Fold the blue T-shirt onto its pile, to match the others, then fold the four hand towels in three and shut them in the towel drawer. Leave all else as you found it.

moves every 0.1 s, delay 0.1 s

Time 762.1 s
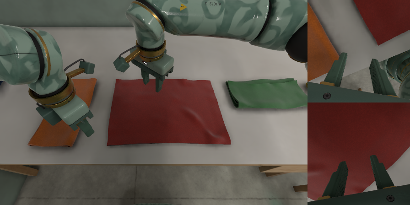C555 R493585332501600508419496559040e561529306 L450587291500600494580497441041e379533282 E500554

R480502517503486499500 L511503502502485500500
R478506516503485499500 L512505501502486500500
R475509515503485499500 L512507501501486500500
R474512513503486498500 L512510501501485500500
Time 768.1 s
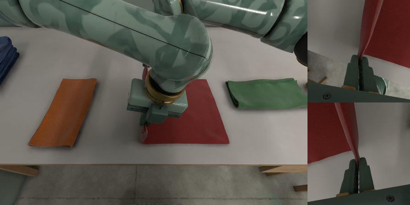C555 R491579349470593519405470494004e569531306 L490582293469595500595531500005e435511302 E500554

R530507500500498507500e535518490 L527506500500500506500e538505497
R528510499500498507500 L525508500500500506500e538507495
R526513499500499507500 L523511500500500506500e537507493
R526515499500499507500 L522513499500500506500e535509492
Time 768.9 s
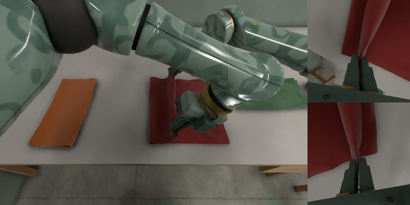C555 R513591349451585517413452490004e595546295 L510592293450587500587550500005e468518297 E500554

R508522499501499506500 L505518498500500507500e505564504
R505517500500499505500 L504516501501500504500e501563501
R503508500 L502510502e500538498
L501504500
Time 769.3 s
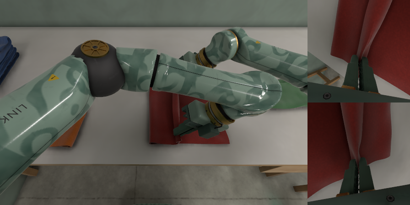C555 R516600349444581516417445489004e600554290 L513600293444583499583556500005e472540297 E500554

hold
hold
hold
hold
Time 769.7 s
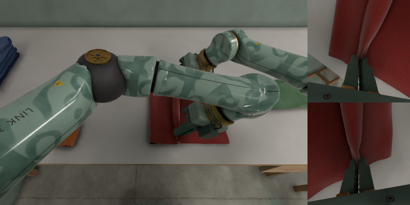C555 R516600349443581516418445489004e600554290 L513600293444583500583556500005e472544296 E500554

R499499499
R498499499
hold
hold
hold
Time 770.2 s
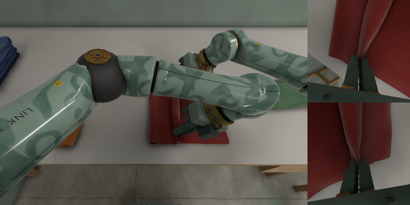C555 R516600349443581516417445489004e600554291 L513600293444583500583556500005e472544297 E500554

R500500500500500500516 L500499500500500500516
hold
hold
L500500499500500501497
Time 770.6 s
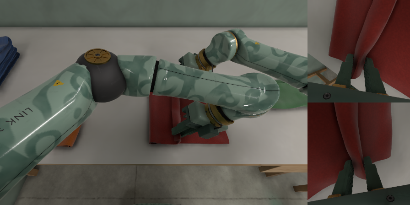C555 R516600349444581516417445489020e600554291 L513600293444583500583556500021e472544297 E500554

hold
hold
hold
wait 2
L499499499500500499503
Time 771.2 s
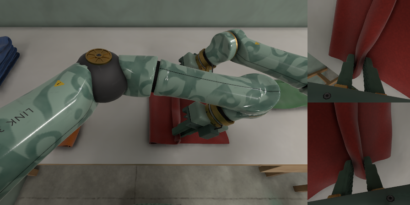C555 R516600349443581516418445489020e600554291 L513600293443582500582557500018e472544296 E500554

hold
L500500500500500500497
hold
hold
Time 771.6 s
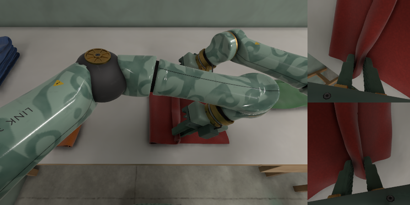C555 R516600349443581516418445489020e600554291 L513600293444583500583556500018e472544297 E500554

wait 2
L500499499
L500499499500500500503
hold
L500500499500500500497
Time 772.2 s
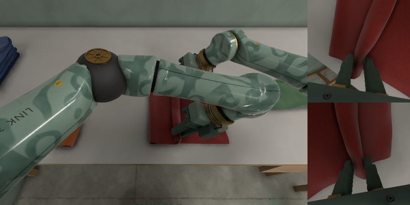C555 R516600349443581516418445489020e600554291 L513600293444583500583556500021e472544296 E500554

hold
hold
L499499500
hold
hold
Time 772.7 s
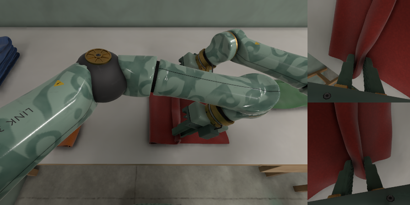C555 R516600349443581516418445489020e600554291 L513600293444583500583556500018e472544296 E500554

L500500499500500500503
hold
hold
L500499500500500500497
